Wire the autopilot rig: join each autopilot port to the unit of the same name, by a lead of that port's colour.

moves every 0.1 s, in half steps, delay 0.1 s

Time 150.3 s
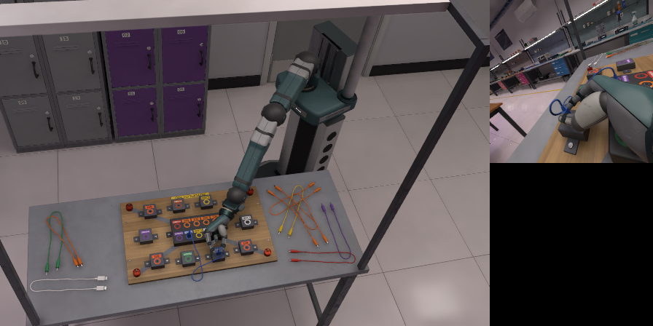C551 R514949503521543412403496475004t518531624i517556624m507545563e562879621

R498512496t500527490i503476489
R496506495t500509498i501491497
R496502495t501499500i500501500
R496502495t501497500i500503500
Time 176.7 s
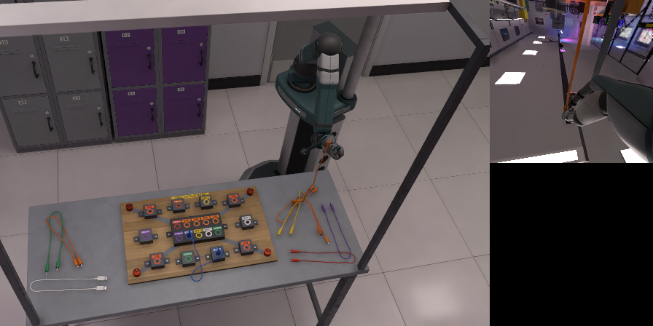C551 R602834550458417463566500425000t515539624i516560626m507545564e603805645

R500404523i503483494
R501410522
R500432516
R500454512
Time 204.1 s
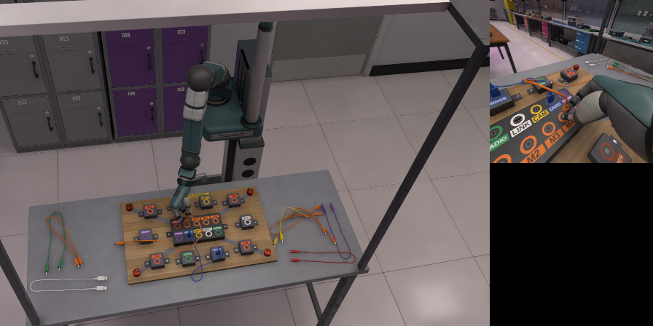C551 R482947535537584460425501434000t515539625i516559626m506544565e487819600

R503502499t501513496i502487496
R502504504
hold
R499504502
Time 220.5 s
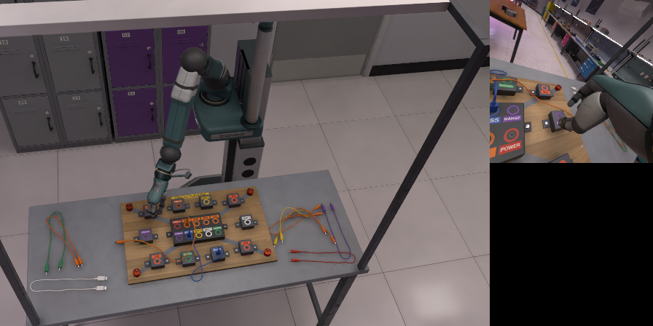C551 R454929528499597478456480413016t515525624i515569626m506544574e481809611

R454500480509480528500
R454500480509478528500
R454500480511478529500
R453504482511478529500
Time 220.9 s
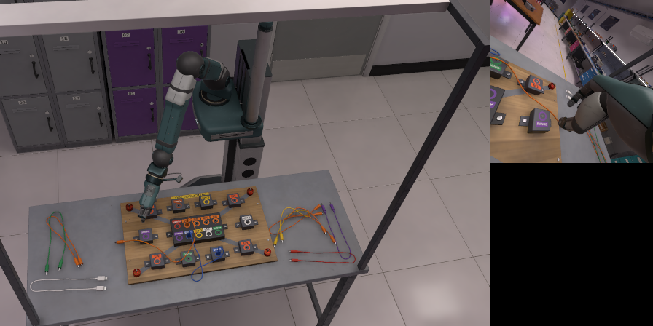C551 R443929523482597483474479406016t515525624i515569626m506544574e478812609

R453506482509480528500
R456514481511480529500
R456522481511478529500
R456534481511478529500
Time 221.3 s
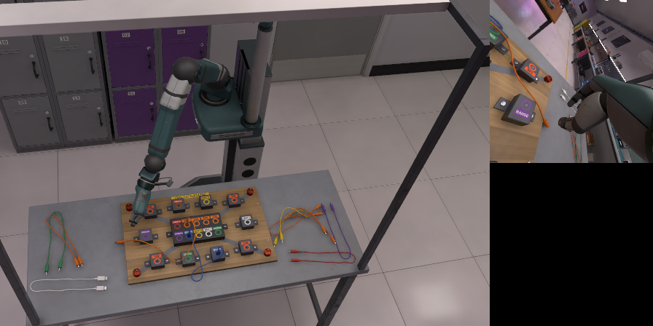C551 R433931519464592486494483402016t515525624i515569626m506544574e475817606

R455544483512480528500
R455558483512480528500
R459570483510482527500
R472576488506486517500
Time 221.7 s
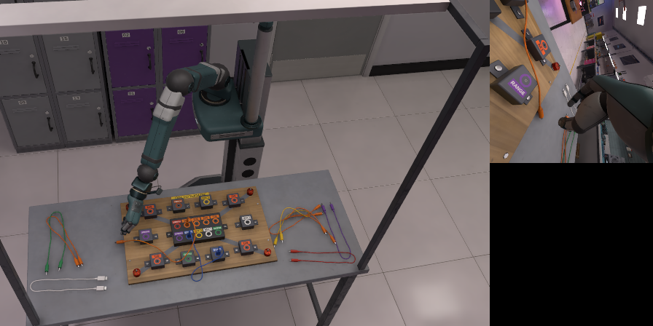C551 R423941515448584487511492401016t515525624i515569626m506544574e470826601

R487574495504494509500
R496556500
R499536502499500502500
R500516500
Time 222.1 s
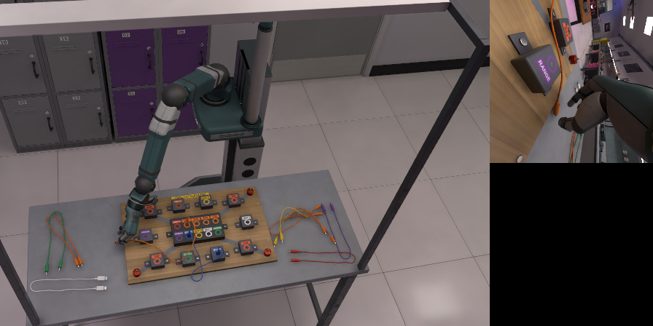C551 R420954514443581487516495401016t515525624i515569626m506544574e466839595

hold
hold
hold
R505504496502506492500t500503500i500496499
R509510493503510483500t501507499i501492498m500500498
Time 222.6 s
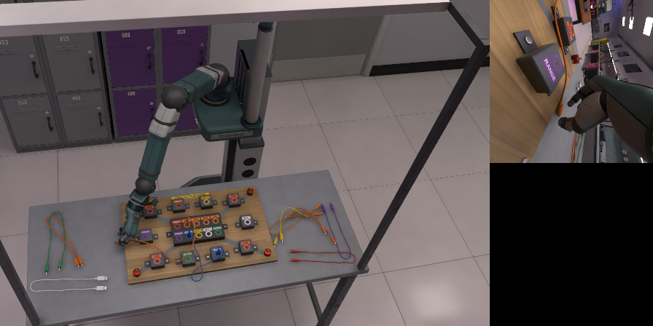C551 R420955514443581486516495401016t515525624i515569626m506544574e466840595

R507516495504508486500t500505500i500495500m500499500
R504516498t500504500
R503512499t499499500i499502500m500500501
R500506500t500504499i500496499m500500499
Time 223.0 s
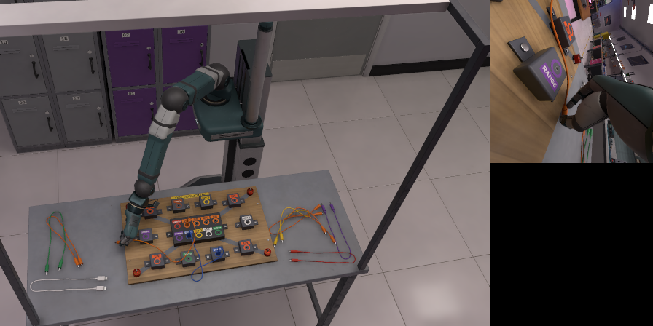C551 R421959513449586491511496401008t515530624i516563625m506543574e466842594

R500504500t501509498i501491498m500500497
R500506500t501512497i501489497
Rt501509498i501492498m500500497
Rt501505499i501497499m500500497
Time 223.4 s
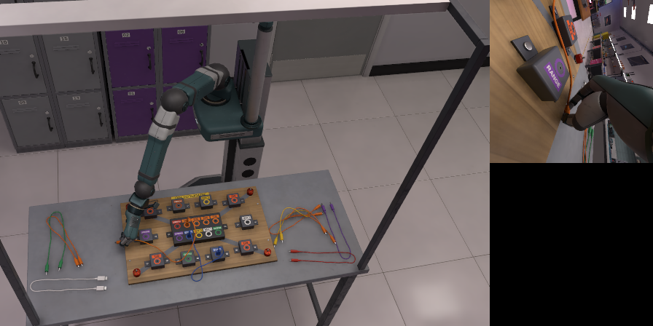C551 R421960513449586491511496401001t515535623i516558624m506543572e465843593

Ri501496499m500500497
Rt502507498i501494498m500500497
Rt502508498i501493498m500500497
Rm500500497
Rt502509498i501492498m500500497
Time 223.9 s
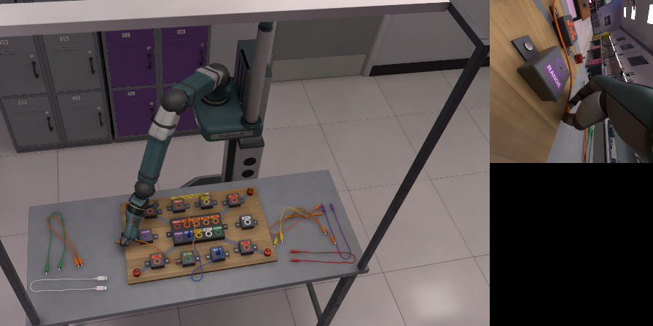C551 R421960513449586491511496401000t515535623i516558624m507543567e465843593

Rm500500497
Rm500501498
R500498500t502510497i501491497m500501498
R500476500498504496500
R498450499495508493500t502511496i502490496m500501499
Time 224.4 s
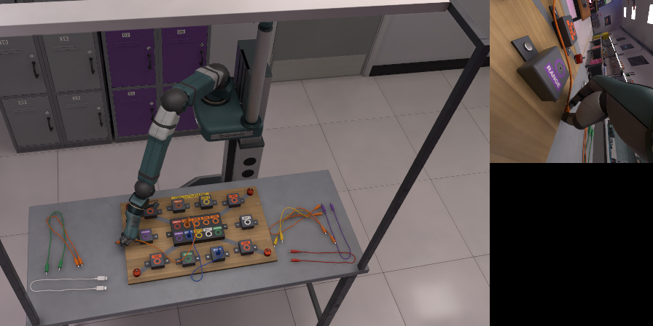C551 R421959513449586491511496401001t515535624i516558625m507544563e466843593

R497422505491514488500
R495408516490518485500
R496406539493516489500t501507498i501493498
R497410561497512494500t501506499i501495499
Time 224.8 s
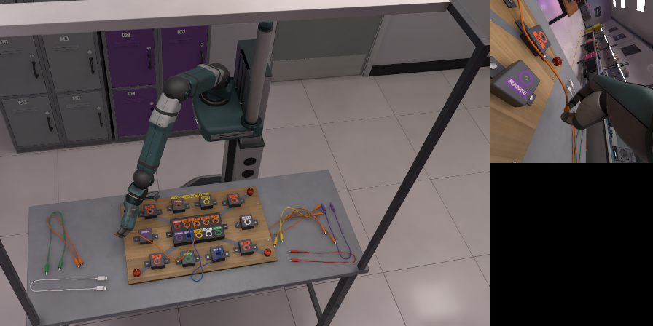C551 R421943515456589490500489401001t515536623i516558624m507545563e467832598

R499414573499508497500t501507498i501493498
R498416578500506500500t501509497i501492497
R496416579500508500500t501510497i501490497
R497416577500508500500t501511496i501489496
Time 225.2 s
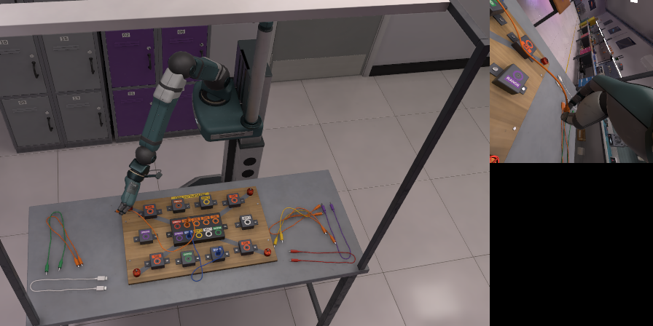C551 R421925530456590492493488401001t515536624i516558625m507545563e471815611

R497416580502508501500
R497416580503508499500
R496416579503508499500
R496414579502510501500
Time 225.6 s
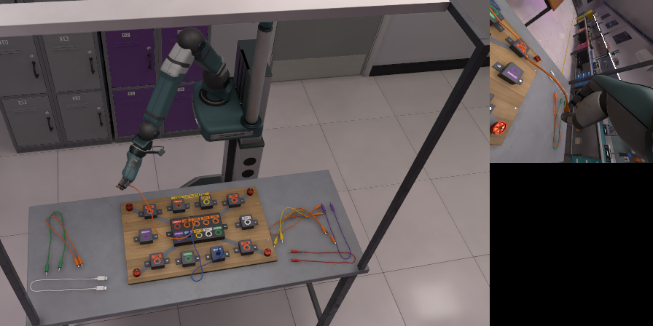C551 R421907546456590494488488402001t515536623i516558625m507545563e477800627

R496414579502510501500
R497418577501512498500
R500438567495516493500
R505460554487522486500
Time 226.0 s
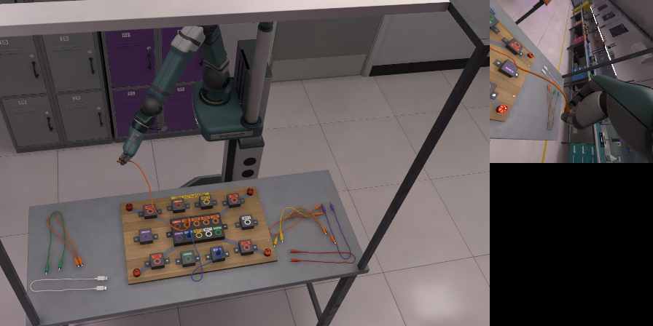C551 R421890562457590497480487403001t515536623i516558625m507545563e487791645

R506488534482526483500
R507512516480526479500t501507498i501493498
R510526503480524479500t501504499i501496499
R513534498478524478500m500500501
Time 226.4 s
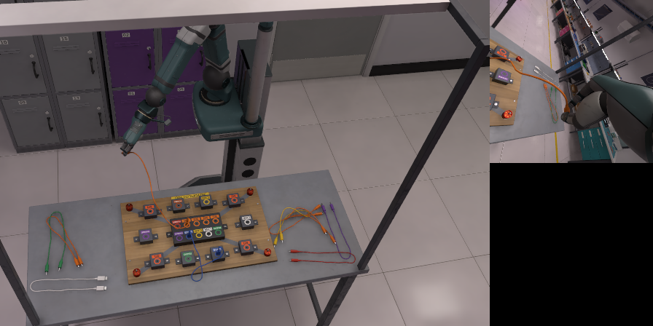C551 R423889568468594492460479411001t515536624i516558625m507545563e492789652

R513534498478524478500m500499502
R513536498478524478500i500496499
R513536498477524480500
R513536498477522480500
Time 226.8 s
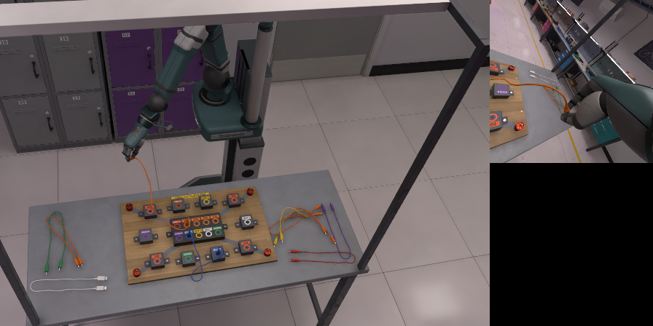C551 R427897567481596481442473423001t516535624i516559625m507544564e489790649

R513538498478522478500
R514540496476522477500
R517544494476522477500
R520548489476520477500
